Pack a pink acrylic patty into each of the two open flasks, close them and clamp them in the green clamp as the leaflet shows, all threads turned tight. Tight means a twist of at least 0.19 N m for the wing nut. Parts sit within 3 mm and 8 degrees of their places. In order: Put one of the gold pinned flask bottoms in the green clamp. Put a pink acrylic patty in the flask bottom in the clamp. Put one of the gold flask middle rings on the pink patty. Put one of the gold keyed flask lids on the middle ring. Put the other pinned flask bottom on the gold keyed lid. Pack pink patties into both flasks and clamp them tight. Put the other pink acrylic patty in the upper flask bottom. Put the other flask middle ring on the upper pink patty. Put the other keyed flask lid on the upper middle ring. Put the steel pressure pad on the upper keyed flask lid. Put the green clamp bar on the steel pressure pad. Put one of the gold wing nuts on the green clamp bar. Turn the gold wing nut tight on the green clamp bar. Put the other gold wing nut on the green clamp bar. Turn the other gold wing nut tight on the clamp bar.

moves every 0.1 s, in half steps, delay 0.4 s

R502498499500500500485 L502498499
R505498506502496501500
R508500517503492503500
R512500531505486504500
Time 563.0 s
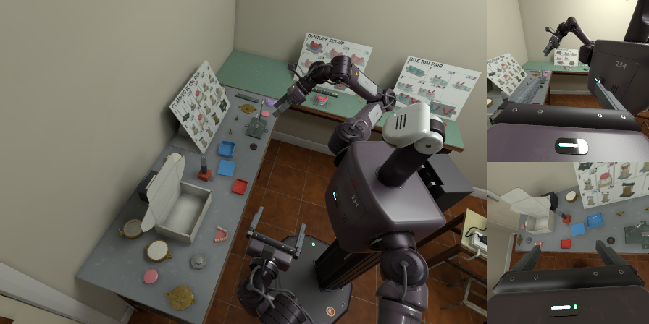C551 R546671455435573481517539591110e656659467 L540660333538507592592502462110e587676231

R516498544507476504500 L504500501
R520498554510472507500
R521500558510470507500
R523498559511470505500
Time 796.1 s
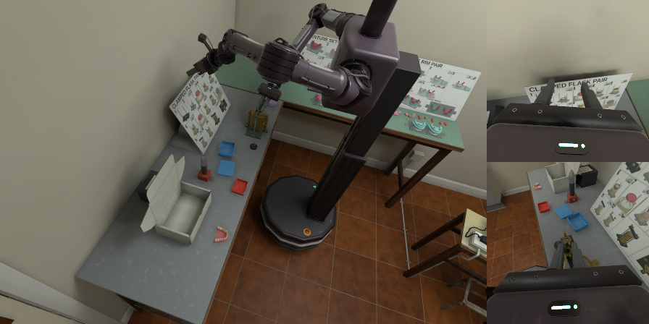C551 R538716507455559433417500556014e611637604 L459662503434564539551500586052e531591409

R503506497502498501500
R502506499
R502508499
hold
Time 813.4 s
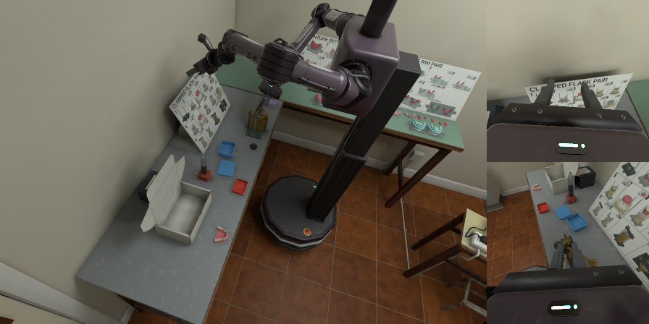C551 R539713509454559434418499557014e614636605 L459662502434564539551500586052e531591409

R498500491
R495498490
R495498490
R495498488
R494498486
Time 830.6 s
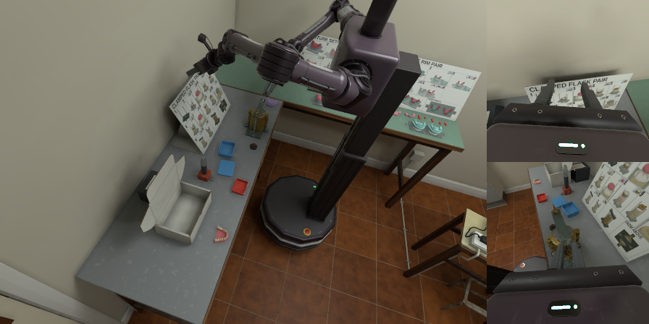C551 R547712535455559432417500555014e636629609 L459662502434564539551500586052e531591409

R497498489
R495500488
R495500488500502500500
R495498488
R497498489
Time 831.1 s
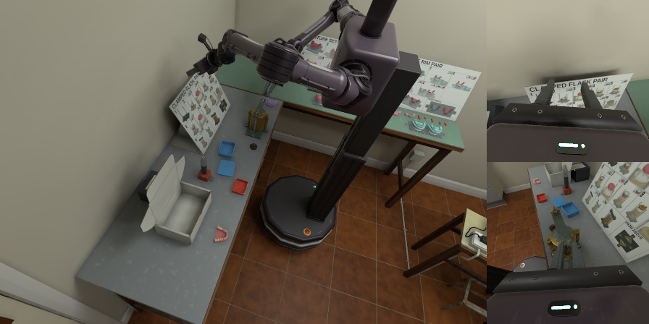C551 R546712534455559432417500555014e636629609 L459662503434564539551500586052e531591409

R497500489
R495500488
R495498488
R496498491
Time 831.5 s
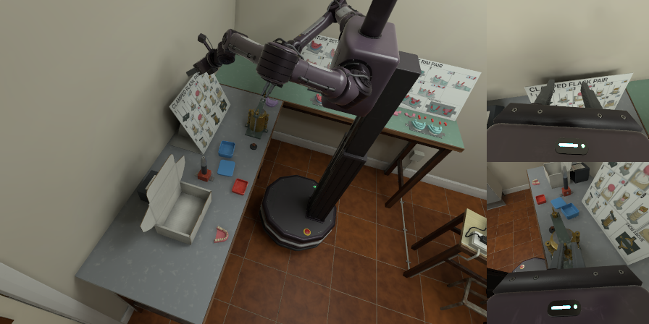C551 R545712532455559433417500556014e634630609 L459662502434564539551500586052e531591409

R497500489
R496502491
R500506494
R501508496
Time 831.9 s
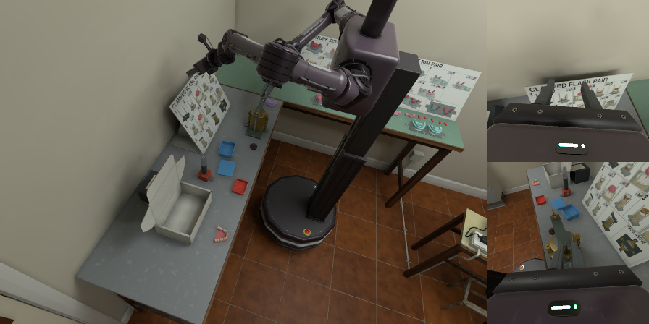C551 R544713530455559433417500556014e632631609 L459662502434564539551500586052e531591409

R502508499e488502499
R502510501e487496501
Re492500500
hold
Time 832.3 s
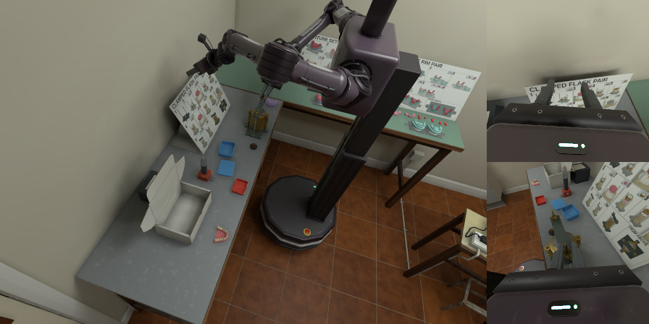C551 R543714529455558433417500556014e630632608 L459662502434564539551500586052e531591409

hold
R501498498500500500500
hold
hold
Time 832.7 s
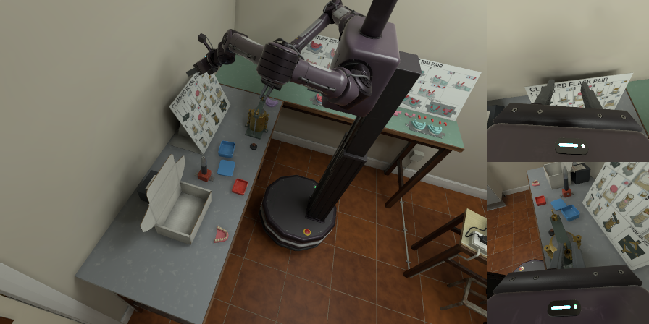C551 R543714528455558432417500556014e629632608 L459662502434564539551500586052e531591409

hold
R502500499500500500536
hold
hold
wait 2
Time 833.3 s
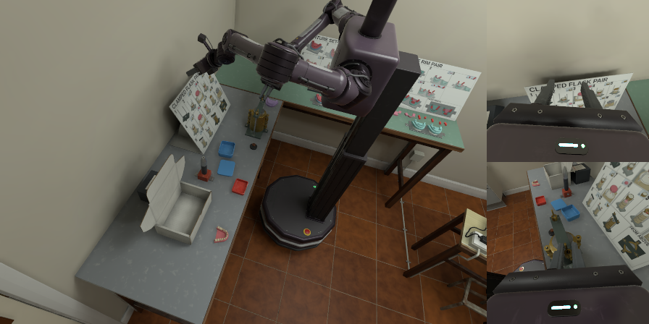C551 R543714528455558432417500556014e629632608 L459662502434564539551500586052e531591409

hold
hold
R502500499505500497500
R502502501510502495500
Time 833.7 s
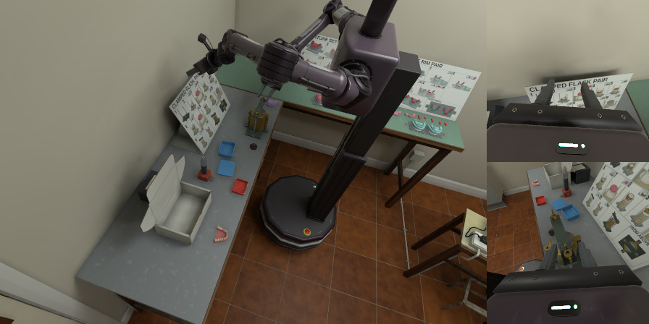C551 R543715529455558432417500556048e629632608 L459662502434564539551500586052e531591409

R502502501517502490500
R502500499523500486500
R502498499526500482500
R502498499528500481500
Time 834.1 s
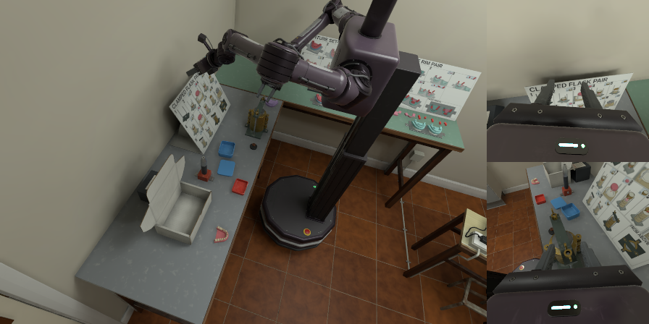C551 R543715529455560434417500556050e629632608 L459662502434564539551500586052e531591409

R502498499528500481500
R502498499530500482500
R504498499530498482500
R504498499528498481500
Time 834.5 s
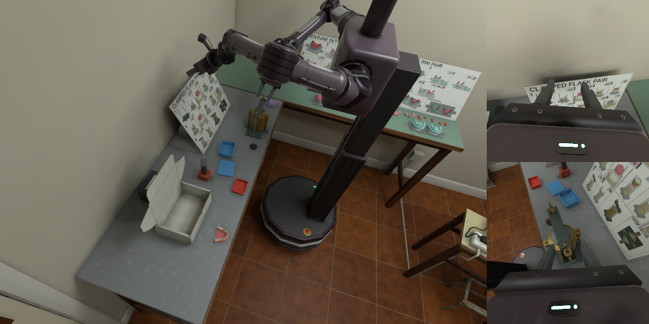C551 R543715529464577447417500556050e622630608 L459662502434564539551500586052e531591409

R502496501528500481500
R501496498528500483500e415478461
R501496498528500483500
R502496499530500482500
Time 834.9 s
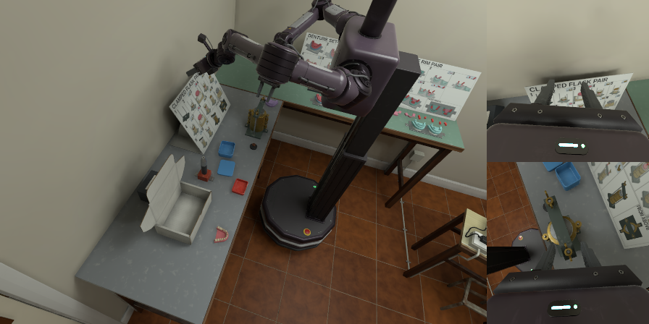C551 R543715529475590463417500556050e611628606 L459663502434564539551500586052e531591409

R503496497528500483500
R503496497523500486500
R502496499515500490500
R502498499510500493500e470486473
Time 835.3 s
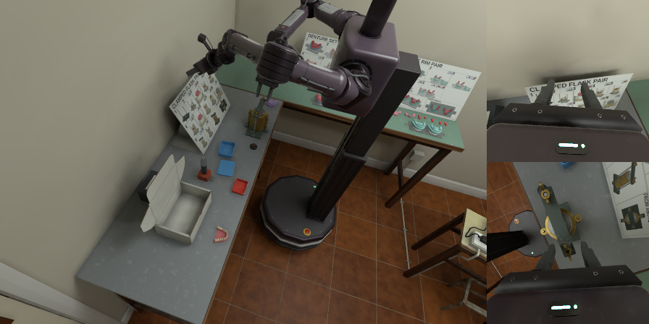C551 R543714529488598483417500556050e595624599 L459662502434564539551500586052e531591409

hold
R502498501502500499500
hold
hold
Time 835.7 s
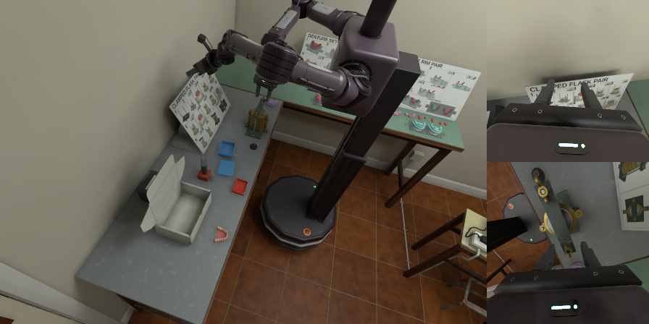C551 R543714529499600499417500556050e580620588 L459663502434564539551500586052e532591409

R495500509
R485500515
R472498504
R462498493500502500500
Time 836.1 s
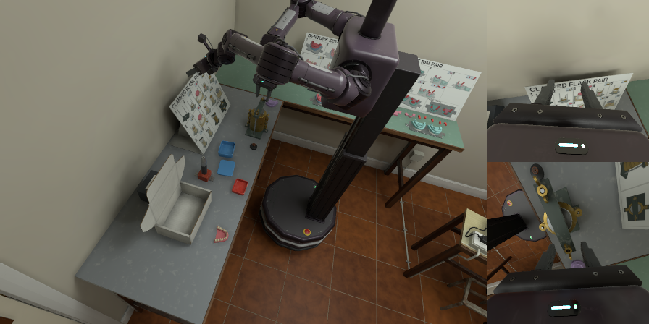C551 R543714529500600500417500556050e579619588 L459662502434564539551500586052e532592409

R463500506
R472500525499502502500
R492498543
R514498552501502502500
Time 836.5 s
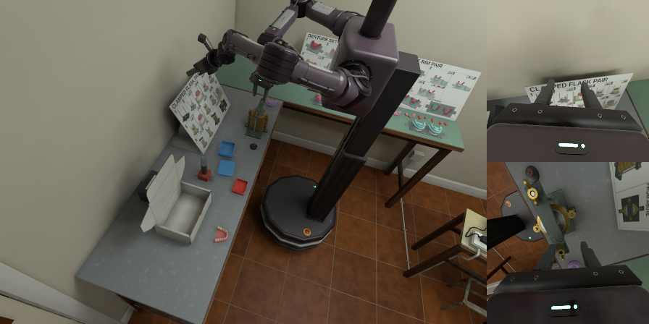C551 R538714531500600500417500556051e579619587 L459662502434564539551500586052e532592409

R536500542502504501500
R549500526
R546500499
R534500475500502500500e496498499
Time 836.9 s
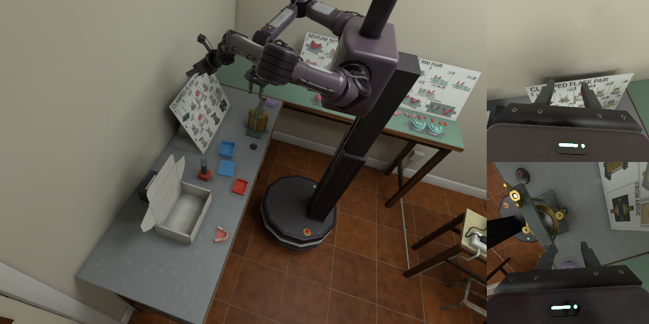C551 R535714537499600500418500558051e581619589 L459663502434564539551500586052e532592409

R515500454
R492500448
R473500457500502500500
R458498473
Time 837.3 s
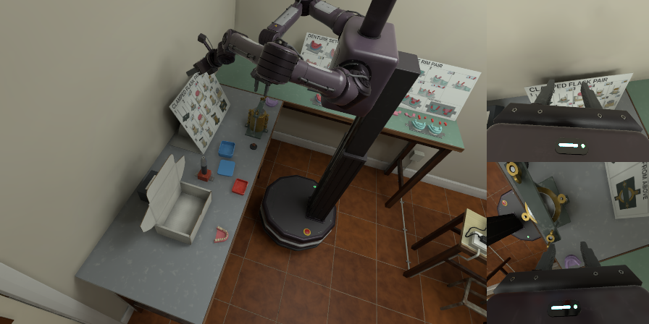C551 R543714539499600500420499560050e585619593 L459662503434565539551500586052e531591409

R460498501500502500500
R472498525498502499500
R492498543500504500500
R514498552
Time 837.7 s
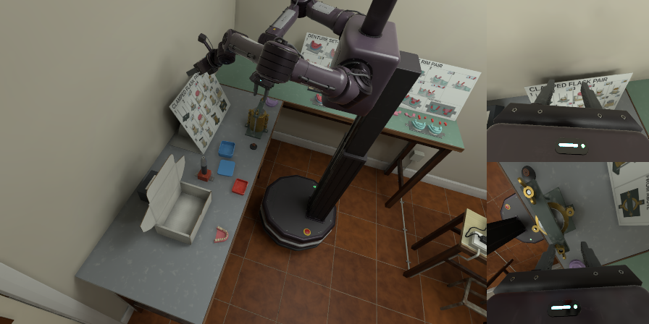C551 R539714531499600500420499560051e579619588 L459662502434564539551500586052e531591409

R536500542500502500500
R549500525500502500500
R548500499
R536500475
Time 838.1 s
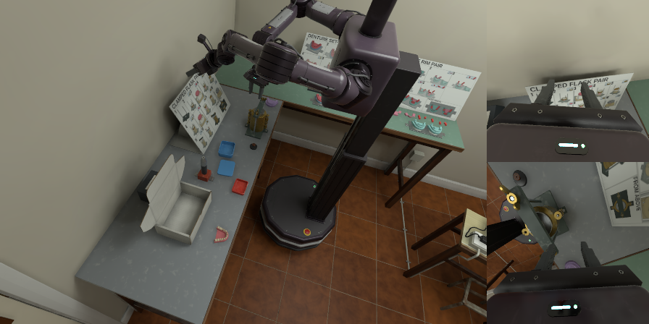C551 R535714538500600500422500562051e581619589 L459663502434564539551500586052e531591409

R516500459501502498500
R494500448
R471500456
R456498471500502500500
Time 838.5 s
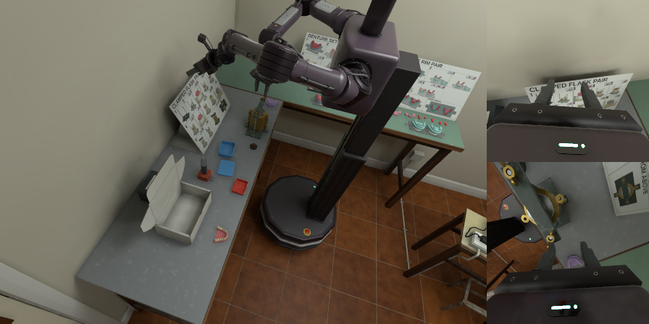C551 R543714539499600500423499563050e586619593 L459662503434564539551500586052e531591409

R459498499e481494480
R471498523499502502500e499492498
R490498543499504502500
R514500552
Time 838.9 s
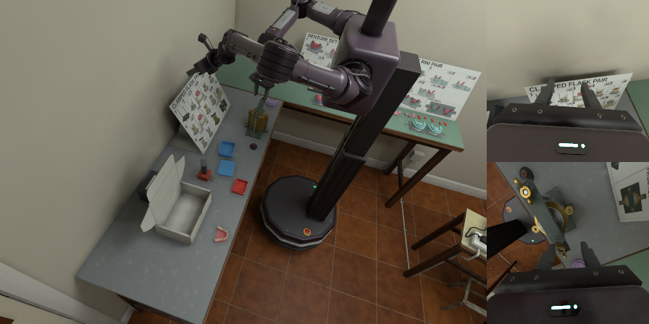C551 R539715531500600500423500564051e580620588 L459662502434564539551500586052e531591409

R535500543500502500500
R549500526
R548500501502502501500
R536500475
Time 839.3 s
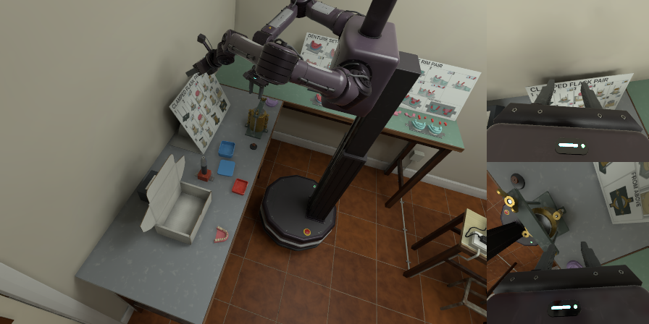C551 R535715538500600500425500566051e581619589 L459663502434564539551500586052e531591409

R517500457501502498500
R495498451
R473498457
R456498471498502501500
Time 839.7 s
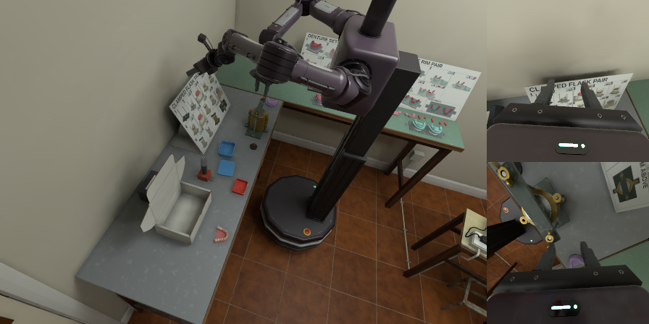C551 R542715540499600500426499568050e586619593 L459662503434564539551500586052e531591409

R455498497
R467498522500504500500
R490498541
R513500549499502502500
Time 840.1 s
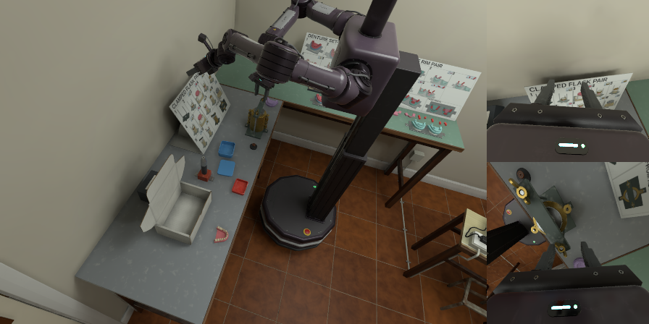C551 R538715532500600500427500568051e579620587 L459662502434564539551500586052e531591409

R534500541499502502500
R551500527502502501500
R549500504e516496515
R539498480500502500500e500494500
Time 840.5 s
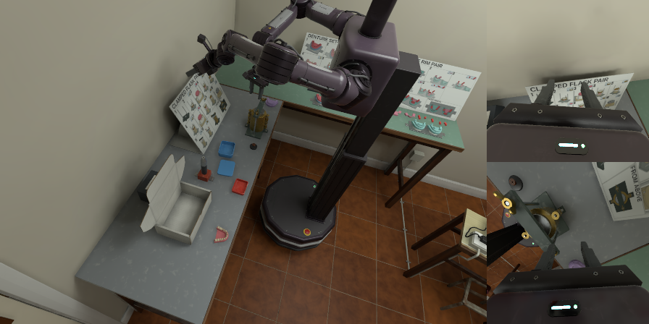C551 R535715538500600500428500570051e582620590 L459663502434564539551500586052e531591409

R528498468e486504492
R515500463501496498500e479506486
R513502468501482498500e481502486
R511502476500470500500
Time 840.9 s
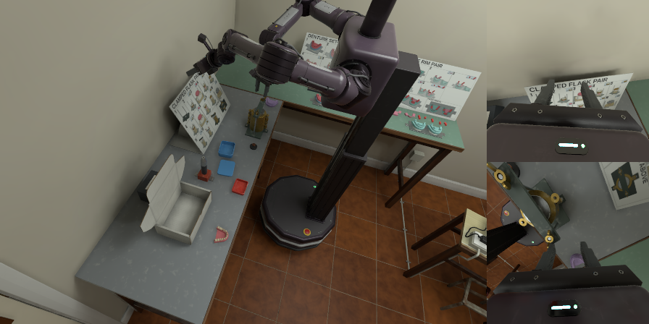C551 R544715540499600500430499571050e586619594 L459662503434564539551500586052e532591409

R499502481500464500500
R490504485500464500500
R491502489500478500500
R497500495500492500500
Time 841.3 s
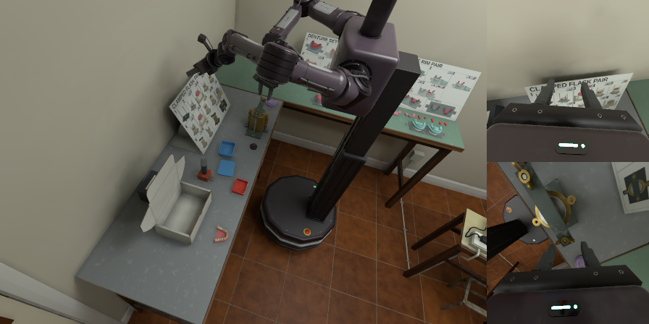C551 R546715533499600500422499562050e583620591 L459662502434564539551500586052e532591409

hold
hold
hold
hold
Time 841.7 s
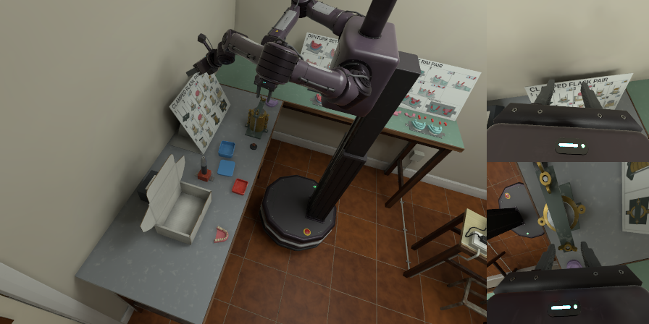C551 R544716531500600500412500548050e581620589 L459663502434564539551500586052e532591409

R504500501500488500500
R504500501500476500460
R502498501500482500460
R502498501500494500460
R502498501500500500460
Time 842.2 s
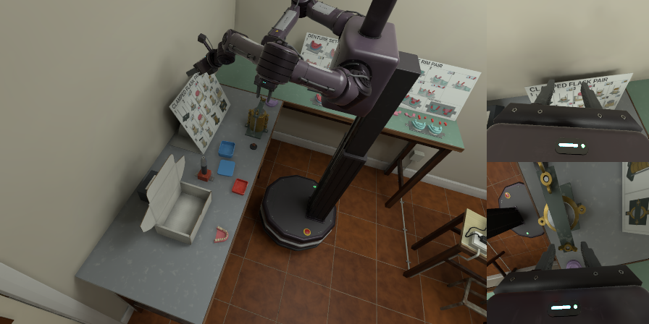C551 R544716531500600500411499546050e581620589 L459662502434564539551500586052e532591409

R502500501500500500490
R502500501500500500490
R502500501500506500490
R502500501500538500500
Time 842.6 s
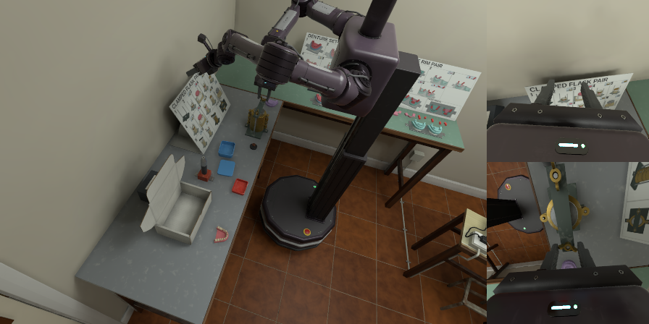C551 R545716531500600500407500537037e581619589 L459662502434564539551500586052e532591409

R502500501500572500500
R502500501500586500500e498504499
R502500501500586500500e497490497 Le496504505
R502498501500586500500
R502498501500584500500e498508499
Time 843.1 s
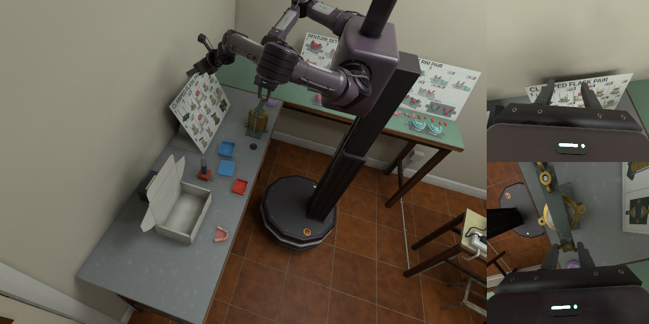C551 R545716531500600500421500561037e581621589 L459662502434564539551500586052e532591409

R502498501500570500500e497492497 Le496504505
R502498501500556500500e495488494
R502498501500548500500
R502498501501544502500
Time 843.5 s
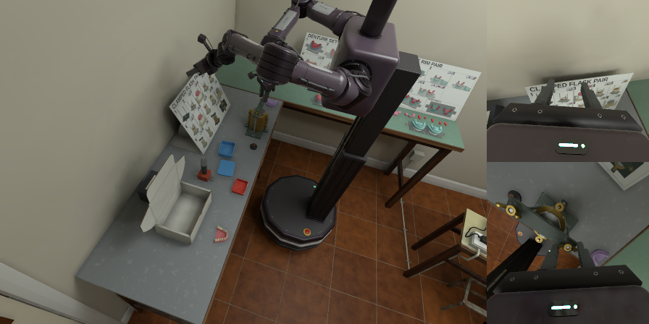C551 R545716531500600500475500597037e581621589 L459663502434564539551500586052e531591409

R502498501501528502500
R504500499500512500500
hold
hold
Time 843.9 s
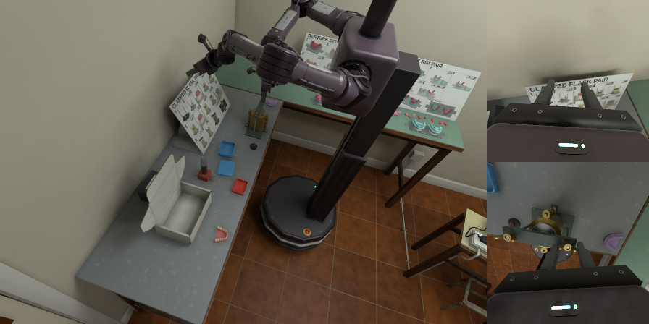C551 R544716531500600500508500600037e581619589 L459663502434564539551500586052e531592409

R502500501500500500515
hold
hold
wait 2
R502498499
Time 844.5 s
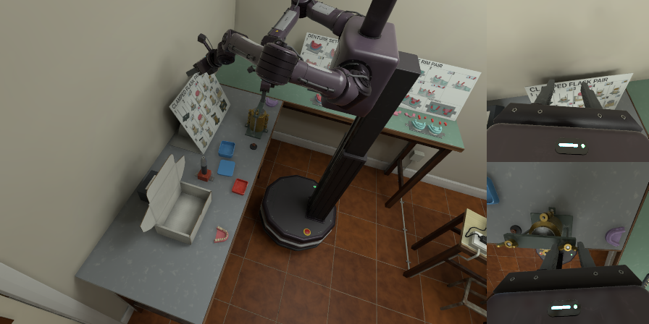C551 R545716531500600500516500599037e581620589 L459662502434564539551500586052e531592409

R502488499
R502472499e499476498
R504458499501498504518e505464504
R506448500501496511500e514460510
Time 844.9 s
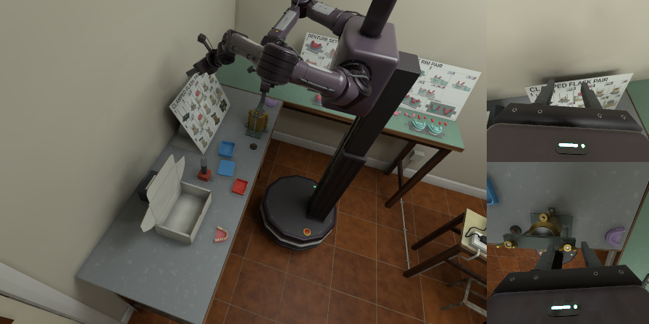C551 R544716531500600500516500599052e581620589 L459663502434564539551500586052e531592409

R510448501501492519500e523456515
R510454501501488527500e532456520
R512462501502486530500
R512466501502486530500
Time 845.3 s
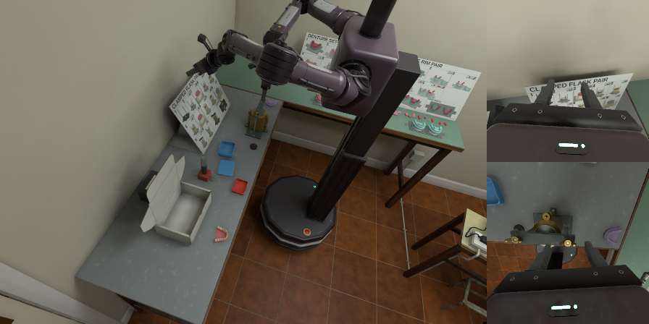C551 R545708531496600501515500599070e583613590 L459663502434565539551500586052e531592409

R513470499500486529500
R511474499501488527500
R509478498502492521500e526508520
R507484498501494513500e516512511
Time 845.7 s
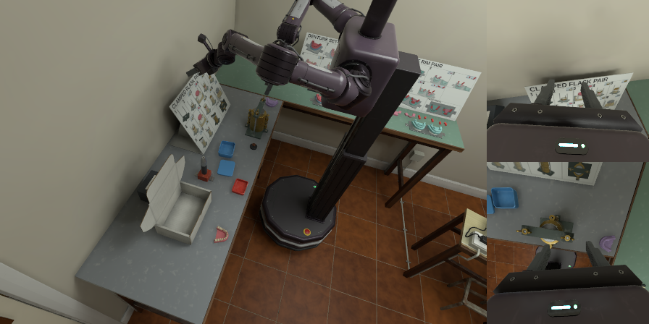C551 R547699532474597501505500600070e590607595 L459662502434564539551500586052e531592409

R504492499500496506500
hold
hold
hold
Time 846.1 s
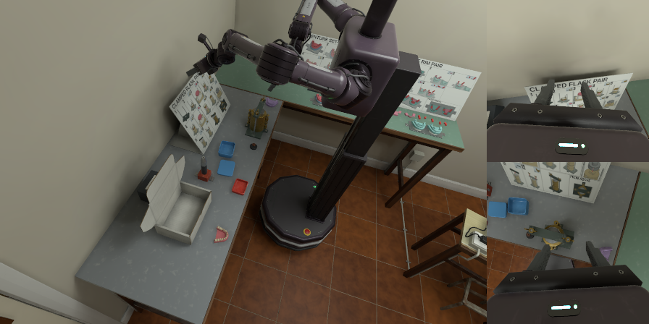C551 R549695531460591499498500600070e596607598 L459662502434564539551500586052e531592409

hold
hold
hold
hold
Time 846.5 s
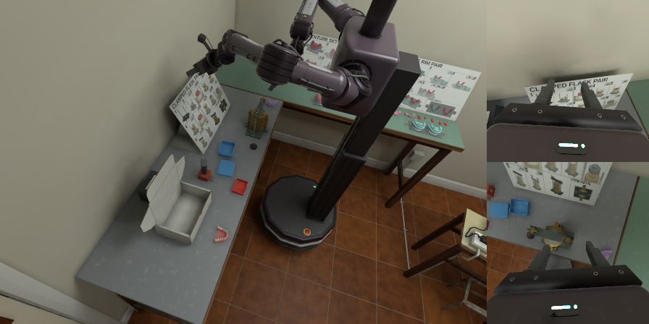C551 R549694532458591499497500600070e597608599 L459663502434564539551500586052e531592409

hold
hold
hold
hold
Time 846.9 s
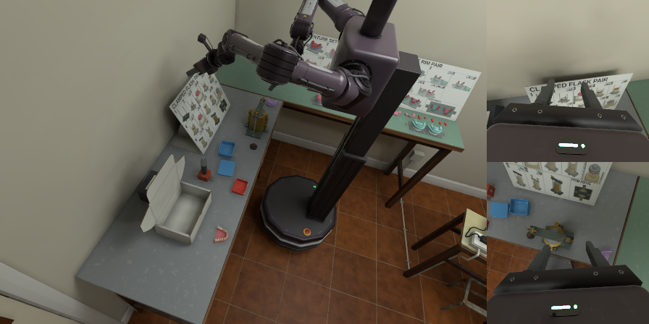C551 R549694532458591499497500600070e597608599 L459662502434564539551500586052e531592409

hold
hold
hold
hold
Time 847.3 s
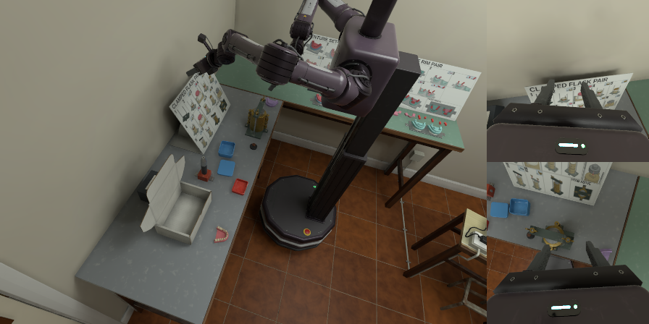C551 R549694532458591499497500600070e597608599 L459662502434564539551500586052e531592409

done
